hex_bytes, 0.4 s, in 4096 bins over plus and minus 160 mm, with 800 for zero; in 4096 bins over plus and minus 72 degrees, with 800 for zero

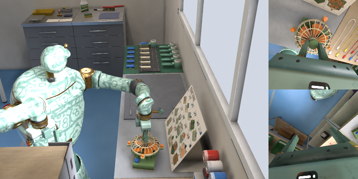R -406 836 965, 0 100 0, 63 0 78, 110. L 23 957 1166, 1 100 1, 8 0 -100, 32. Base. Camera 1113, -2 50 86, 100 3 0

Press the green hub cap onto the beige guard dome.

8008008008008008000007ED7F5874800800800FFF800800800
